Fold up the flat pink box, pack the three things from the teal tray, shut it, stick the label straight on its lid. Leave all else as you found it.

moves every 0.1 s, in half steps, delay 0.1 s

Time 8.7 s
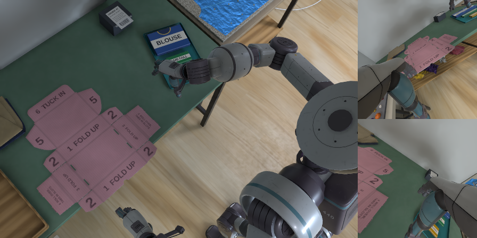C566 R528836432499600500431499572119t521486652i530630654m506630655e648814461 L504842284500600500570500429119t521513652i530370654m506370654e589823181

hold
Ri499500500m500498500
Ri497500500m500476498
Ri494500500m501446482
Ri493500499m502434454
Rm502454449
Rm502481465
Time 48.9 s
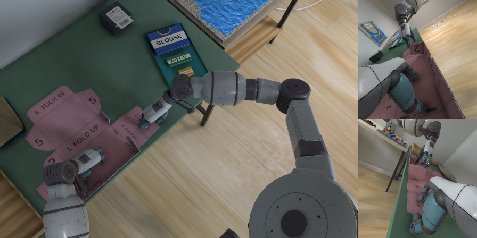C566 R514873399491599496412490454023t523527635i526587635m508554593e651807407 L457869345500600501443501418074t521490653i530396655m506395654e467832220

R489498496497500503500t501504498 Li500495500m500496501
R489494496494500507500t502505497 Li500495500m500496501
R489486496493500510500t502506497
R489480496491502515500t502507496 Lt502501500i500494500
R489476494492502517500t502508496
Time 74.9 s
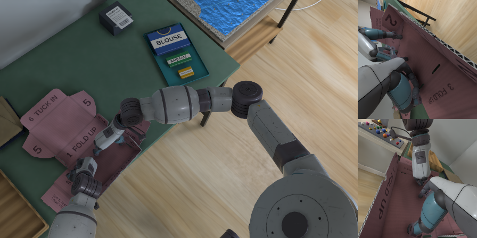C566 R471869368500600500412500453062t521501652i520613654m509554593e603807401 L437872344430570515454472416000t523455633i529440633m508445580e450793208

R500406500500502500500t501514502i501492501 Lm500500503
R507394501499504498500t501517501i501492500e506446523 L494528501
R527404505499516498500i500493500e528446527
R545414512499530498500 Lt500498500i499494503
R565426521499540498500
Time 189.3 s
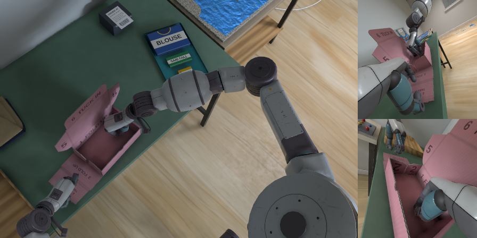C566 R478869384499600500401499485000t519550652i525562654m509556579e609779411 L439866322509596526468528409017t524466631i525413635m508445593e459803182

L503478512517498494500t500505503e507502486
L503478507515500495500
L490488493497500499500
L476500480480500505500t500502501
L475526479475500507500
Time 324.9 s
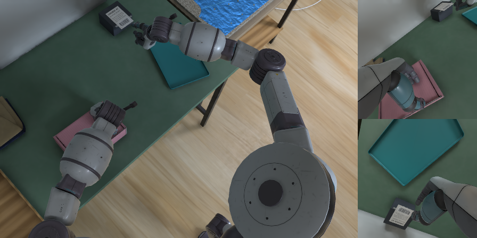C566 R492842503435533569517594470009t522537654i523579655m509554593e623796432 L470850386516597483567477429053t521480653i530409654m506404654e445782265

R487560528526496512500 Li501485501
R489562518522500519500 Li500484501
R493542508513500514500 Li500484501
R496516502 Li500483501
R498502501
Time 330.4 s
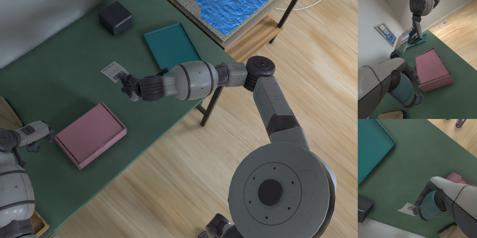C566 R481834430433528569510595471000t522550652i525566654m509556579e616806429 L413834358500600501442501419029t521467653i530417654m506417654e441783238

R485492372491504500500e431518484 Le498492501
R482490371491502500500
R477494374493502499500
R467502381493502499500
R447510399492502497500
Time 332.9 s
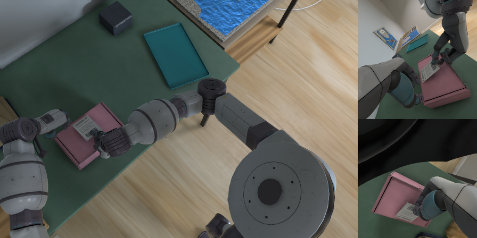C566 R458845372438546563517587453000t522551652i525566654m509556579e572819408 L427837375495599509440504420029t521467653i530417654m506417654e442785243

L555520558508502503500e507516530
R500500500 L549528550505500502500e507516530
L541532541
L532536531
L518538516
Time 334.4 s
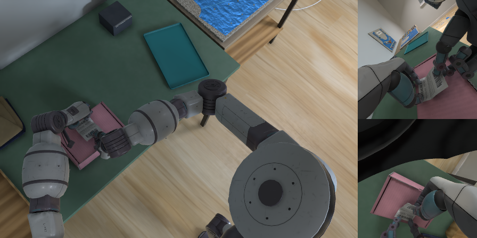C566 R458845372438546563517587454000t522550653i525566654m509556579e572819408 L442851390492599513440506420028t522466653i530417654m506417654e445794254

Rt500499500
Ri500501500
Rt500498500 Lt499503501
Rt500497500i500502499
Rt500492500i499507499m500499503
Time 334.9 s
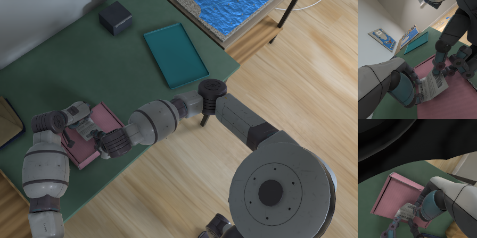C566 R458845372438546563517587454000t521549652i525569655m509556579e572819408 L442851390492599513440506420029t522466653i530417654m506417654e445794254

Rt500491501i498510500m500497505
Rt500493501i498509500m500499509 Lt499504501
Rt500496500i499506500m500500506
Rt500498500i499503500m500500504
Rm500500503 Li500500501
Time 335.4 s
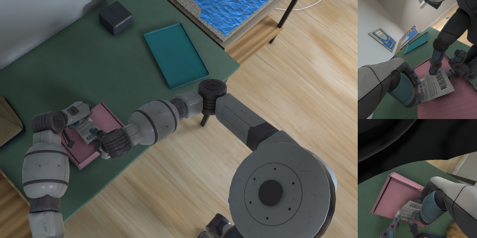C566 R458845372438546563517587454008t521539653i523582654m509554588e572819408 L442850390492599513440506420029t521466653i530417654m506417654e445794254

R498500501
Ri500498500m500500503 Lt499504501
R498500501m500500503
R498500501i500497500m500501502
Ri500497500
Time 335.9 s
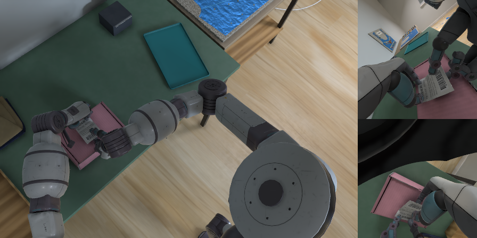C566 R458845372438546563517587454009t521538653i523581655m509553592e572819408 L442850390492599513440506420029t521467653i530417655m506417654e445794254

R498500501m500501501
R503500497i500498500
R508500490
R513502485i500497499
R517500484
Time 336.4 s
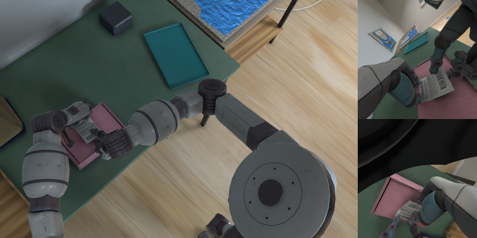C566 R459845371438546564516587454009t521538653i523581656m509555593e572819408 L442850390492599513440506420029t522467654i530417655m506417654e445794254

R523494478i501495499 Lt497504500
R528490478i500499500
R530488479i500501500
R531488481
R519492489
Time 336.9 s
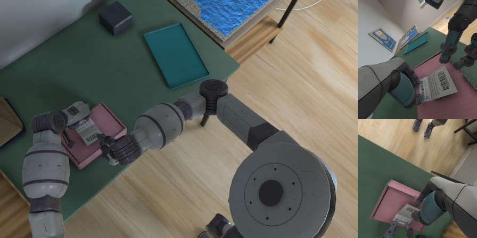C566 R466842365437546563517587454008t521538653i523578655m509555593e574820409 L442851390492599513440506420030t521467653i530417655m506417654e445794254

Lt498504501
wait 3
Lt498503501
hold
R497504503
hold
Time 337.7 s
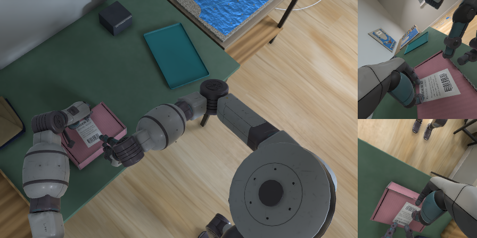C566 R468841364438546563517587454008t521538653i523578655m509555593e574820409 L442850390492599513440506420030t521467653i530417655m506417654e445794254

hold
hold
R523486527 L502500495
R549468550t500497500i499502500 L510486484e493488479
R562458562499498498500t500494500i499506500 L531484468
R563458561500498496500t500491500i499509500 L545494455t501499499
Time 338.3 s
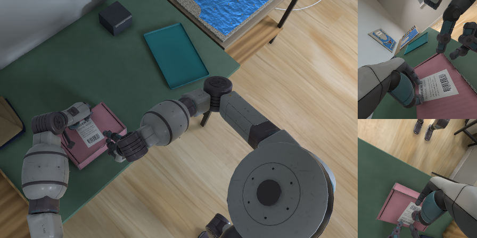C566 R473838369438546563517587454009t521537653i523579655m509555593e580818413 L443850388493599513440506420032t520469654i530417655m506417654e444793252

R560462563501498493500t500490500i499510500 L532516465t502497499
R557468566501498488500t500489500i499511500 L510530484
R555474571502496486500t500489500i499511500 L499526498
R553474572502496486500t500488500i499511500 L499512503
R555474571502496486500t500489500i499511500 L505498497
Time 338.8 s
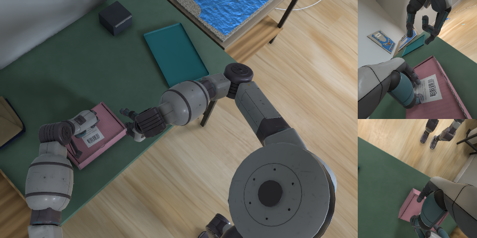C566 R490828386439550562525586455032t521522653i522594655m509555593e598809424 L449851381492599514440507420029t521467653i530417655m506417654e444794244

R555472571501494484500t500492500 L514482487t500500501e495486485
R554472570501494484500i500504500e562446529 L530482469
R551472562502496486500e559434528 L543494454
R533484538e539458517 L532518465
R510494513 L509528487
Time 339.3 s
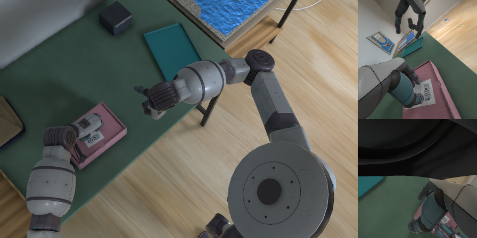C566 R505821405443557559538582458048t521511653i521605655m509555593e615796432 L456849376493599514440507420030t521467654i530417655m506417654e443792237

R499504503 L500526500
L496506502
L496472500499500498500
L488434492499498498500t500502499m500499500
L467424471497496497500t500505499i500496499m500496500e491460476
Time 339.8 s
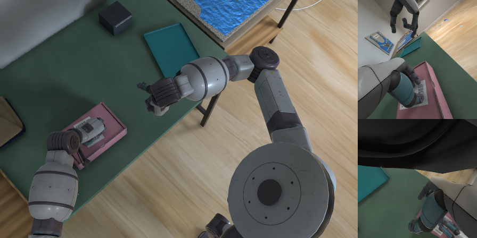C566 R506820407444557559539582458048t521511653i521605655m509555593e617794433 L457849374493599513440506420029t522467654i530417655m506417654e443792235

L443446449494494496500t500508500i500492500m500492500e494464459
L430462440494492496500t500510500i500490500m500490500e497474451
L427470437493490494500t500511500i500489500m500489500e500480452
L427472437493490494500t500511500i500489500m500490500e501480453
L428468439494492496500t500511500i500489500m500490500e500478458
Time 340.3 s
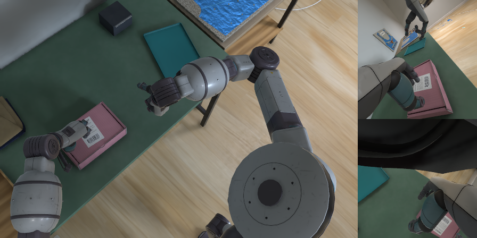C566 R506820407444557559539582458048t521511653i521605655m509555593e617794433 L442835360495600508446505416051t521478653i530406655m506406654e442784225

L429470436492490497500t500511500i500489500m500489500e501482464
L429472436491490495500t500509500i500491500m500491500e502480466
L427470437491490495500i500495500e502478471
L433474441494492496500e502480475
L460484466497496497500
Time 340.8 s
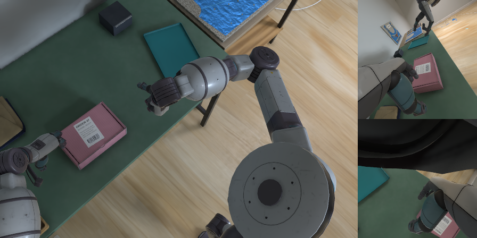C566 R506820407444557560539582458048t521511653i521605655m509555593e617794433 L422826343499600502453501412081t521493653i530391655m506391654e442778214

L486496489497498499500
hold
hold
hold
hold
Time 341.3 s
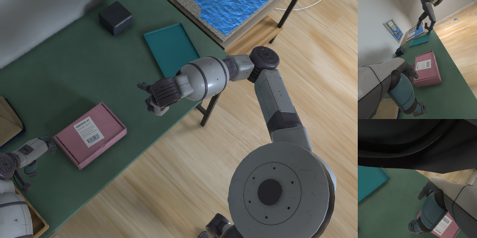C566 R506820407444557560539582458048t521511653i521605655m509555593e617794433 L417824338500600500455500411082t521493653i530391655m506391654e442777212

R501498497 L502500499
hold
R502498499
hold
L500500500
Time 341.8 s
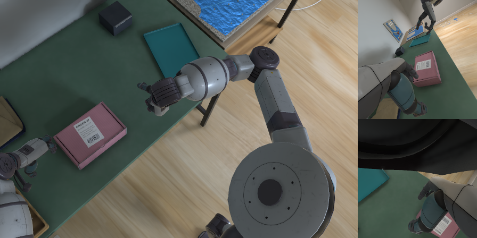C566 R507820407444557560539582458048t521511653i521605655m509555593e617794433 L418824338500600500455500411082t521493653i530391655m506391654e442777212

hold
L507506515501502502500t500495500i500502500m500503500
L521516545503506503500t500492500i500505500m500507500
L533526571506508504500t500489500i500509500m500510500
L535528581506508504500t500489500i500510500m500510500e495518555
L533528577507508506500t500490500i500511500m500511500e495514555
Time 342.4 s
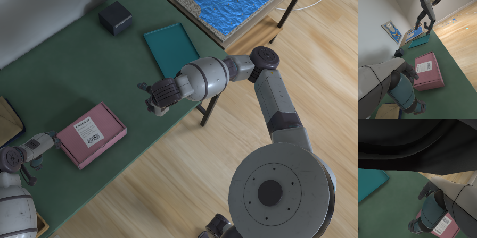C566 R507820407444557560539582458048t521511653i521605655m509555593e617794433 L422827347499600503452502412069t521486653i530396655m506397654e442780218

L535526576507510506500t500491500i500511500m500511500e497516556
L535526576509510505500t500491500i500511500m500511500e501520559
L535528576509508505500t500491500i500506500m500505500e503520558
L534530574506508504500t500497500i500506500m500505500e505522559
L536534574506510504500t500497500i500505500m500504500e506524561
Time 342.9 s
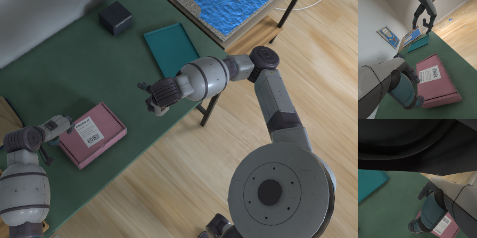C566 R507819407444557560539582458048t521511653i521605655m509555593e617794433 L431835368495599509445505417038t521471653i530412655m506413654e441784235

L535532570506508504500t500499500i500503500m500501500e507520554
L534534555505504502500t501491498i500506498m500503499e507520543
L533536542503502503500t500499500i500501500m500501500
L533540533t500498500i500502500
L527538525t500494499i500504499m500503499
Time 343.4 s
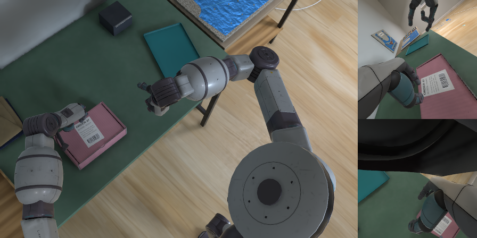C566 R507820407444557560539582458048t521511653i521605655m509555593e617794433 L440844385493599513440506420026t522465652i530419654m506417654e443790249

L514532511t500501500i500499500m501500500
L503524503m500499500
L499522498i500496501
L499522498
Lt499504501
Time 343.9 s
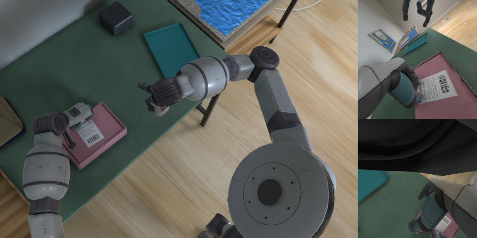C566 R507819407444557560539582458048t521511653i521605655m509555593e617794433 L444851389493599514440506420026t522464652i530418655m506417654e444794252

L497522499t500505502
Lt501506502
hold
Lt501507502
Lt501508502
L496504500
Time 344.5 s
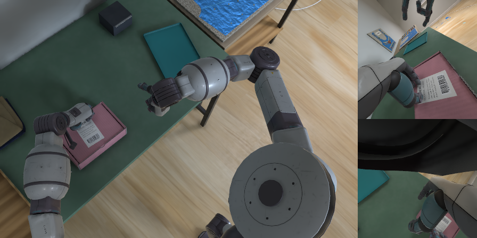C566 R507820406444557560539582458048t521511653i521605655m509555593e617794433 L444851389492599513440506420026t521464652i530417655m506417654e444794252

L495464498t501509502e494480492
L485434483501498497500t501511502i500496500m500497500e488464479
L473428455498496496500t500506500i500493500m500493500e488462459
L464450431496494495500t500505499i500491500m500490500e489474443
L453462422496492495500t500506499i500490500m500489500e490478436
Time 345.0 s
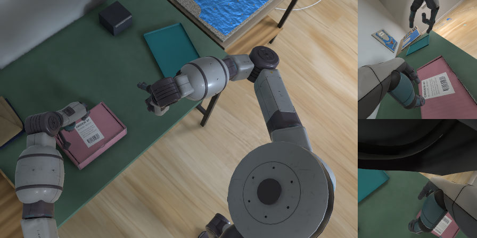C566 R507820407444557559539582458048t521511653i521605655m509555593e617794433 L440839382493599512442506419043t522475654i530412655m506412654e442788248

L448474421494492496500t500508499i500489500m500489500e494482434
L449474422494492496500t500510499i500489500m500490500e496482438
L451474422493492494500t500511500i500489500m500490500e497482442
L452474421493492494500t500512500i500489500m500490500e500482443
L451472422494492496500t500511500i500489500m500489500e502482446
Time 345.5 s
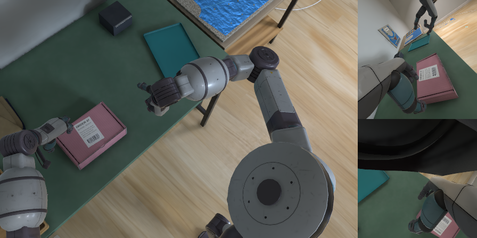C566 R507820407444557559539582458048t521511653i521605655m509555593e617794433 L426831360497600506448504414074t522489653i530395655m506395654e441783230

L451472419494492496500t500511500i500489500m500489500e502480446
L450474420494492496500t500511500i500490500m500489500e503482450
L451474422492492497500t500510500i500491500m500491500e505482454
L462478436494494496500m500494500e504482465
L480492467
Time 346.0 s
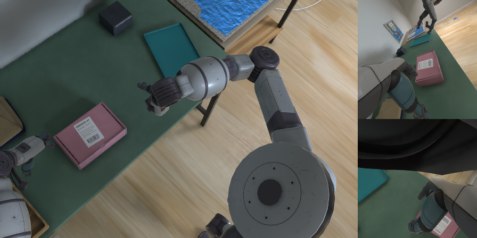C566 R507820407444557560539582458048t521511653i521605655m509555593e617794433 L413823338499600501455501411108t521506653i530377655m505378654e442777215

L495498494
hold
hold
hold
hold
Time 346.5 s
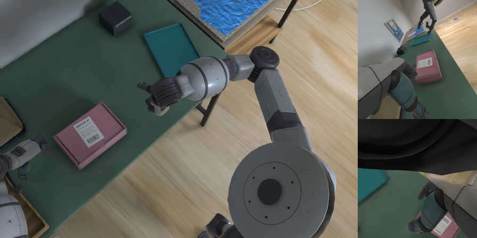C566 R507820407444557560539582458048t521511653i521605655m509555593e617794433 L412823336500600500455500411111t521508653i530376655m505377654e442776212

hold
hold
hold
hold
hold
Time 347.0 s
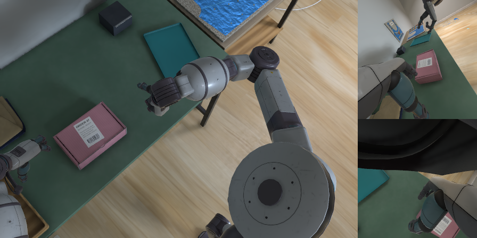C566 R507820407444557560539582458048t521511653i521605655m509555593e617794433 L412823336500600500455500411111t521508653i530376655m505377654e442776212

hold
hold
hold
hold
hold
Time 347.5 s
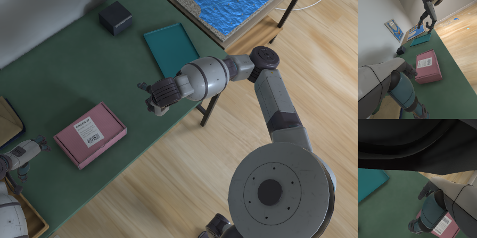C566 R507820407444557560539582458048t521511653i521605655m509555593e617794433 L412823336500600500455500411111t521508653i530376655m505377654e442776212

done
